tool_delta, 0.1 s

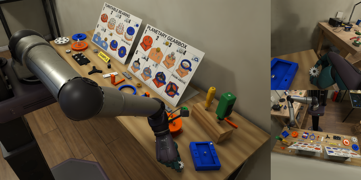R 168 731 437, 45 89 -4, -9 0 -100, 14, tips 15 27 124, 15 68 125, 7 44 64, -10 42 57, -22 41 51. Base. Camera 762, 0 64 77, 100 0 0

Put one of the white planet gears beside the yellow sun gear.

R515483457500500500486t500507499i501493499m500501498r500500500l500500500 B500500500
